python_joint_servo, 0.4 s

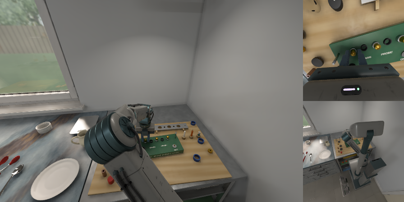R joints -58 41 -65 105 42 63 166, 536 100 970, 0 0 -100, -15 -99 0, 25. Torso joints 500. Base. Camera 14 137 1539, 87 -13 -48, -14 -99 0
arm.servo_j([-1.013, 0.709, -1.138, 1.830, 0.731, 1.092, 2.894])
arm.gripper.move(0.025)
torso.move(0.500)
base.move(0.000, 0.000, 0.000)

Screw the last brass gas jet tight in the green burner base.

arm.servo_j([-0.893, 0.590, -0.923, 1.832, 0.553, 0.996, 2.129])
